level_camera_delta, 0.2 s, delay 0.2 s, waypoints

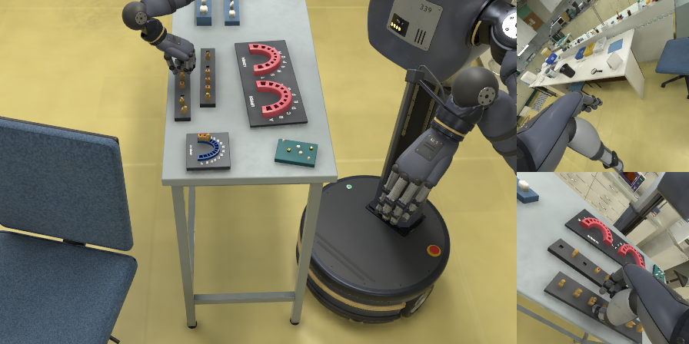R -183 1127 1372, 0 100 0, 100 0 7, 11, tips 15 29 124, 15 66 125, 6 44 74, -10 40 66, -21 39 59. L 287 844 701, 0 100 0, 73 0 69, 96, tips 15 12 123, 21 -106 124, 4 -106 125, -13 -107 122, -28 -104 102. Base. Camera 1178, 2 75 66, 100 -3 0

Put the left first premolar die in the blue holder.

R498518504500501500501t500501500i500499500m500500500r500500500l500500500 L499499500 B500500500
